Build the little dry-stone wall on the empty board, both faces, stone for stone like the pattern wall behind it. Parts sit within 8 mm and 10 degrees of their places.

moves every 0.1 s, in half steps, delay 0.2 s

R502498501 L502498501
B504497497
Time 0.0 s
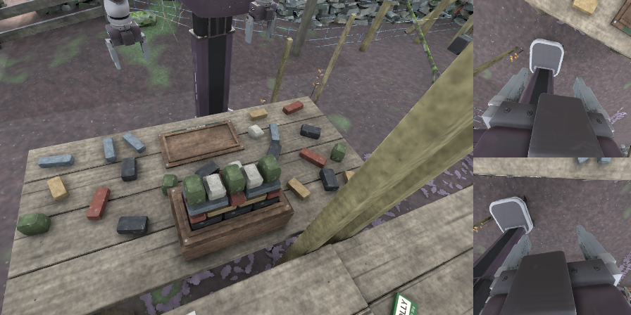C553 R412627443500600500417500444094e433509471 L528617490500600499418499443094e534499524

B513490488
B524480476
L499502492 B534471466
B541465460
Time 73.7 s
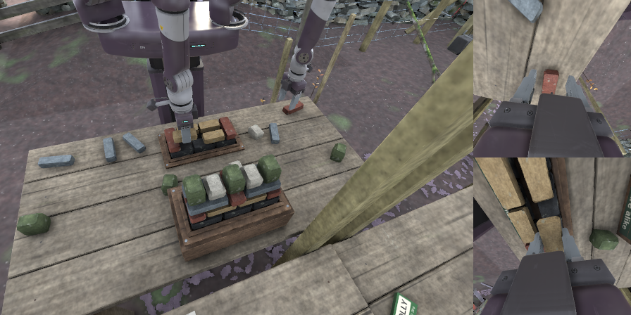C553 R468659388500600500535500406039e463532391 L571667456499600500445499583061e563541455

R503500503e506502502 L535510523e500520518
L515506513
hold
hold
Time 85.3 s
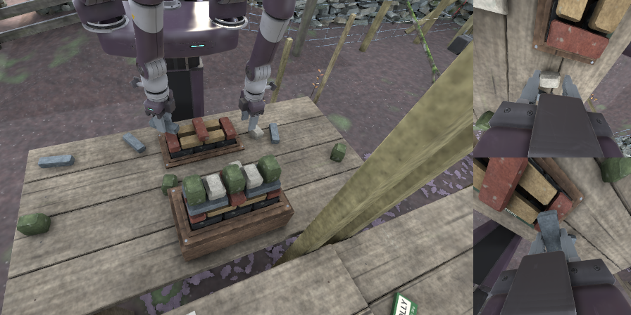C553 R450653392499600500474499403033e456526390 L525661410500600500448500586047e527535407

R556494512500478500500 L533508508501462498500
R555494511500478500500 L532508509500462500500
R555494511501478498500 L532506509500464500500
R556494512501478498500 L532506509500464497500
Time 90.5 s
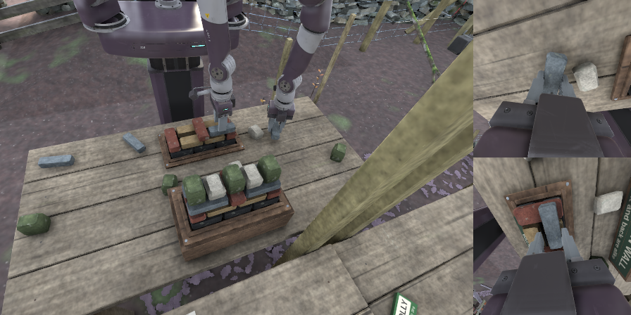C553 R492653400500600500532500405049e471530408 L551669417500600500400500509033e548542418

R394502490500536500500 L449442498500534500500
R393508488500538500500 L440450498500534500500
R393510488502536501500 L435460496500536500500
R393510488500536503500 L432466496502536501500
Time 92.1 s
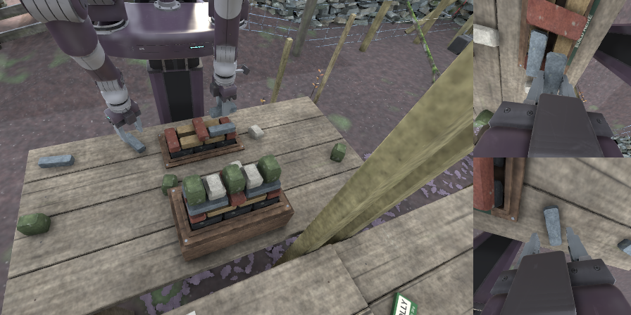C553 R414669392501600500437501422055e420548365 L494650412501600500457500590033e493524404

L494512500
hold
hold
hold
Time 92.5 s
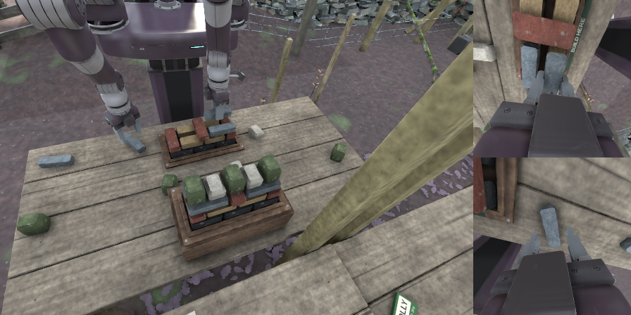C553 R414670391500600500437500423055e420549364 L492654411500600500462500593033e491528403

hold
R502498501
L503498500
R502498501
hold
L499498502
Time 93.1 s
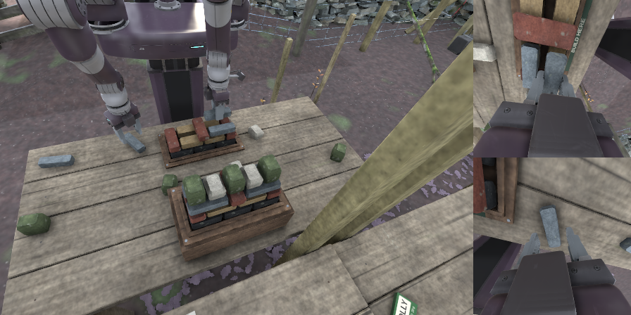C553 R414669391500600500437500423055e420548365 L492654411500600500462500593033e491528403

hold
R502502501 L499500502
R500518503 L500514503
R502534504500502500500 L500528503
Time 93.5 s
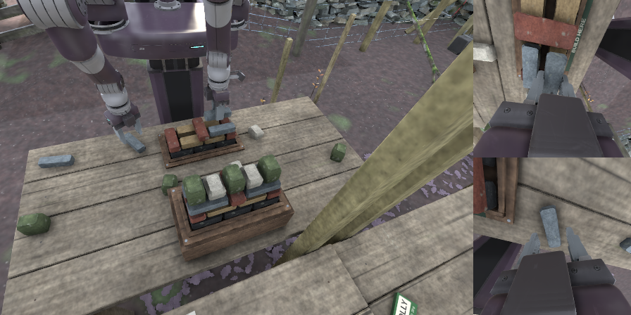C553 R414669391500600500437500423055e421549365 L492654411500600500462500593033e491528403

R502538501 L499532502
R500532503 L499528504
R500524503 L499520504
R500516503 L500514503
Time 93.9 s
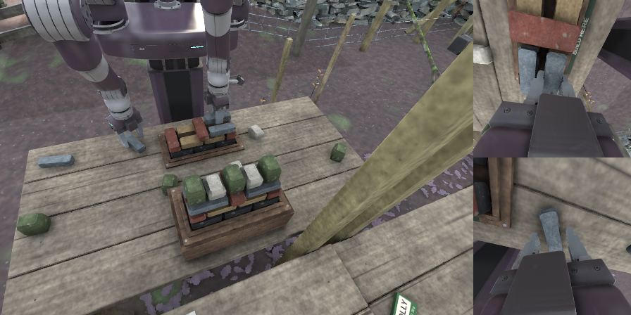C553 R415677391500600500436500423055e421557364 L492660411500600500462500593033e490535400

L500506503
hold
hold
R499500502500500500468 L500502503502500501510
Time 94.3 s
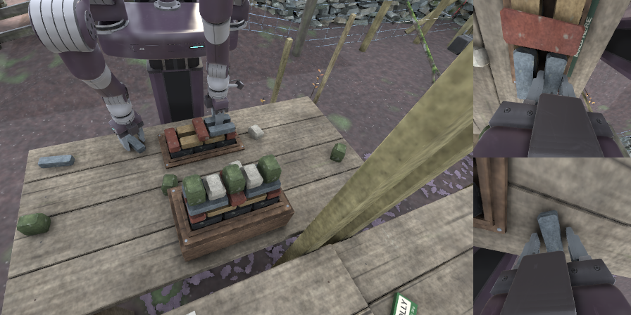C553 R414680392500600500436500423055e421559364 L492663411500600500462500593033e490537399

L500502503500500500505
R502498501
hold
R502488501500498500500 L500494503
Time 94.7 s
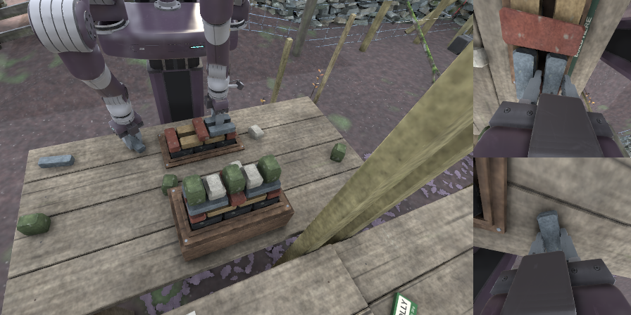C553 R414680391500600500436500423033e421559364 L492663411500600500462500593038e490537399

R502472501500496500500 L502484501
R506458502500490500500 L502470501
R511452502500480500500 L502458501
R524450500500472500500 L513458503500498500500
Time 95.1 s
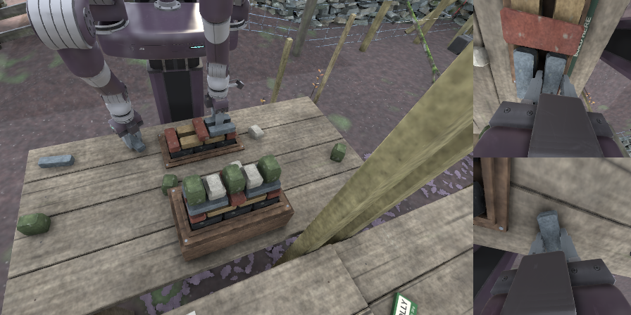C553 R415676391500600500438500422033e422554364 L492661411500600500462500593038e490534400

R537450498500468500500 L533468505502496501500
R545454497500466500500 L550480504500492500540
R552460495500464500500 L558492506500492500540
R555464495500464500500 L559502509500492500525
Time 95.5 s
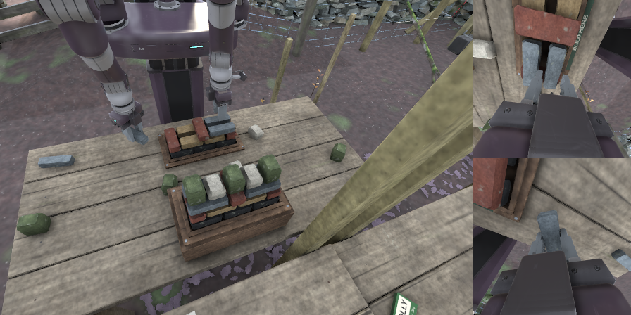C553 R421666391500600500456500410033e431542369 L497653412500600500460500592040e499526403

R556468496500466500500 L559506509500492500500
R559474496498466499500 L557508508498492499500
R561476495500466497500 L557512508500492497500
R561478495501466498500 L556516506501492498500
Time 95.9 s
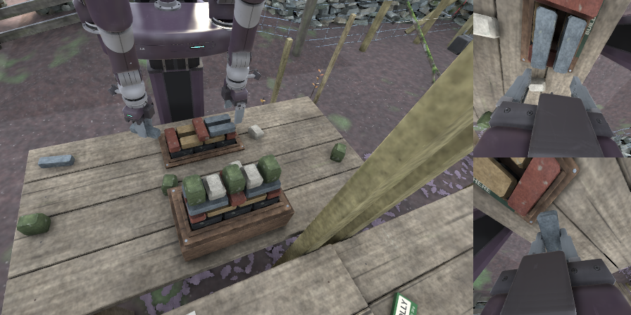C553 R433658390499600500482500402033e444533378 L510653413499600500455499589080e514527406

R561480495500464500500 L556518506500492500500
R562484493500464500500 L553522507498492499500
R563486492501466498500 L550528507500492497500
R558492495501468498500 L543534506500492497500
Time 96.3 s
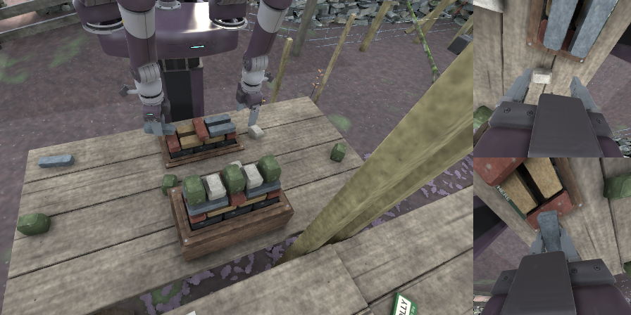C553 R447654388499600500508500400033e452527386 L523657414499600500450499586080e528531409

R551498497498470499500 L533534505500492497500
R541502496498476499500 L521530503501494498500
R528504498500484500500 L511524502500496500500
R514502499500490500500 L504514501
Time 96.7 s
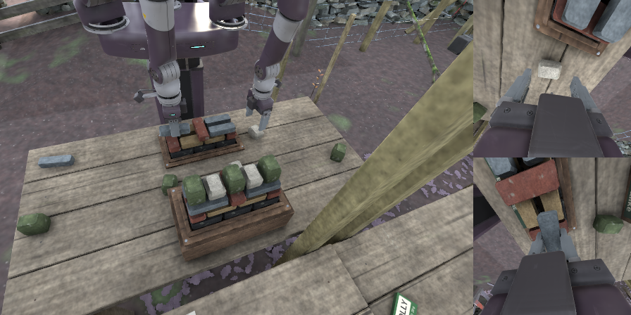C553 R459653387499600500532500405033e457527391 L532664415500600500445500583080e536539411

hold
R499498502
hold
hold
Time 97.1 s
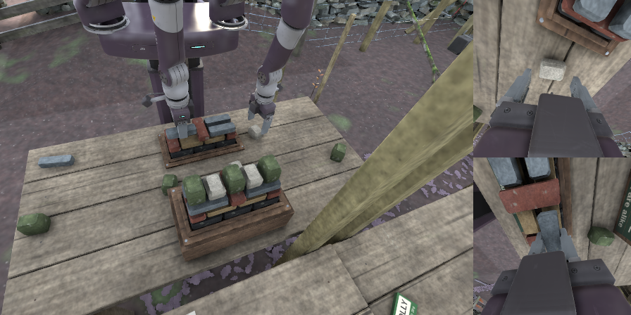C553 R462654386499600500538500407033e458527391 L533667415499600500444500583080e537541411

hold
hold
R496496499 L496498502
hold
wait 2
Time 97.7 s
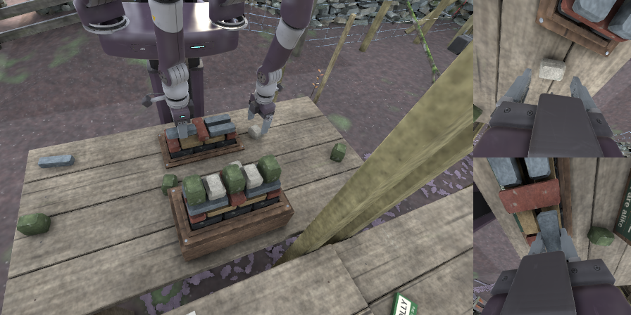C553 R462654386499600500538500407033e458527391 L533667416500600500444500583080e537541411

R497514503 L499520502
R496530505 L499540502
R497532503 L499542502
R499526502 L499536502
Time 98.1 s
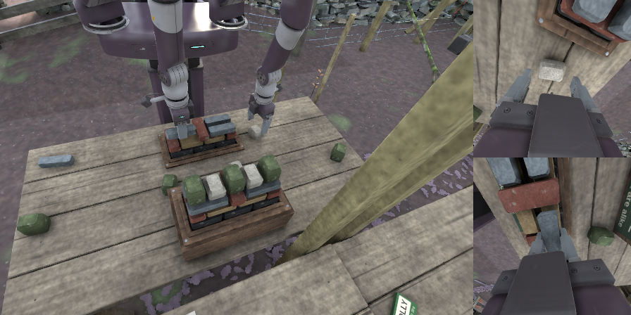C553 R462656386499600500537500407033e459531390 L533670416499600500444500583080e537545410

R496520502 L499526502
R496514502500500497500 L497516500
R497506503
R499500502500500500500
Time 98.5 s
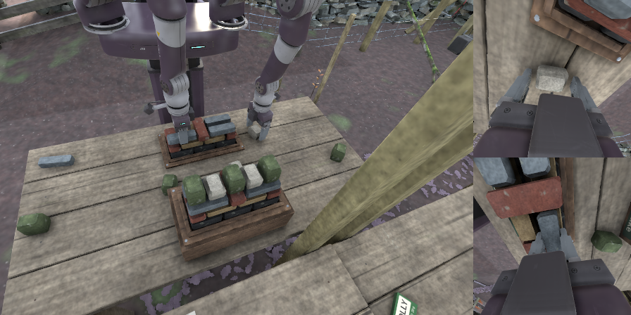C553 R462662386500600500537500407033e460536389 L533678416499600500444500583080e538552409

L499498502
R499502502500500500510 L499498502500500500468
R499502502500500500505
hold
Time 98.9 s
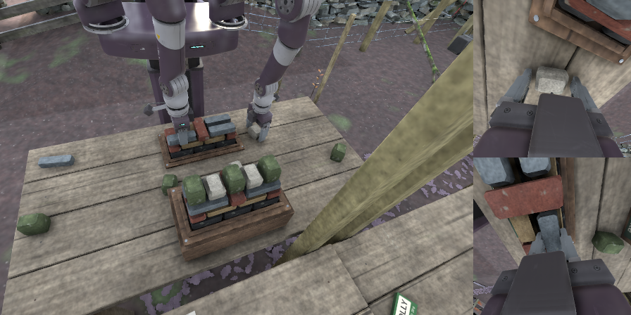C553 R462663387500600500537500407037e460536389 L533678416500600500444500583080e538552409

hold
R496494502 L499496502
R497478500 L497478500
R494462500 L496458499
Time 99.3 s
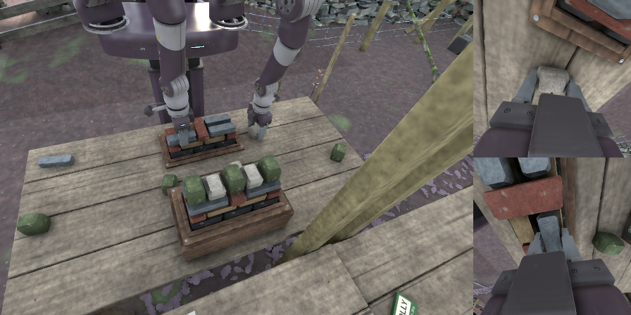C553 R462663387500600500538500407038e460536389 L533678416500600500444500583058e538552409

R474454499500502500500 L489436498501504498500
R451456492500502500517 L479420497501508498500
R424472486500504500500 L458414490500510500500
R404492482500504500500 L438418485500512500500
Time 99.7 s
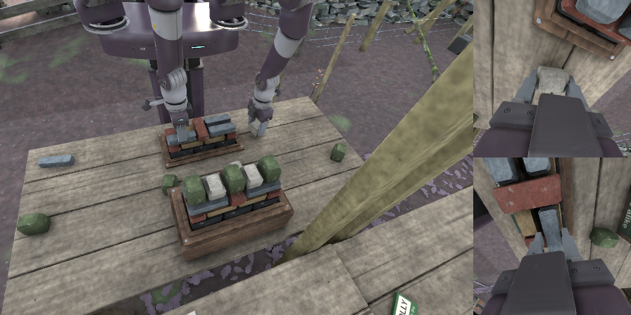C553 R459655386500600500537500407038e455527388 L532668415500600500445500584058e534539409

R397506478500506500500e431508439 L419432480500512500500
R395512480499506502500 L406450476499512502500
R395514480499504502500 L399466472500512503500
R397516481499504502500 L398476474500510503500
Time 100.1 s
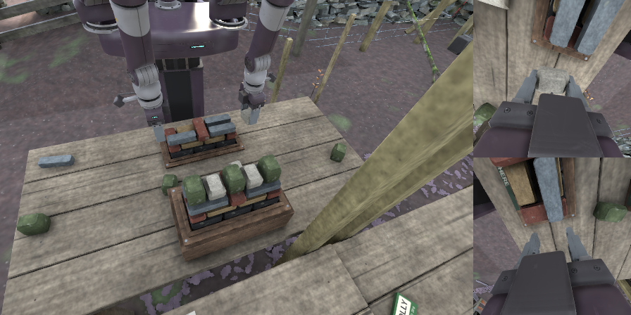C553 R439654382501600501533500406055e439528376 L517652411501600500452501588058e515525406

R397516481499506502500 L405486478500510503500
R397516481499506502500 L418496481499510502500
R397516481 L441504485
R397516481499504504500 L461506490502504501500
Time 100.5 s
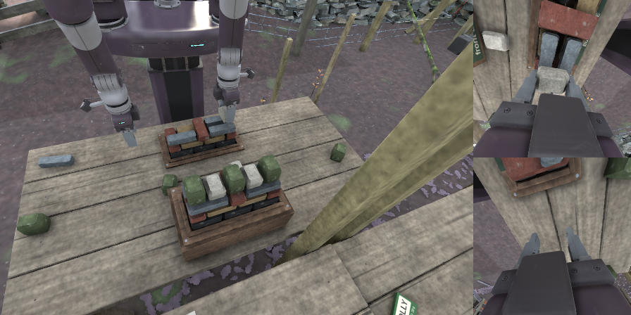C553 R416657378501600500530500405055e415532367 L496648405501600500460500592058e493521404

R400516481499506504500 L481504494
R401516479500506503500
R398516480500506503500
R398516480499506502500 L500498503
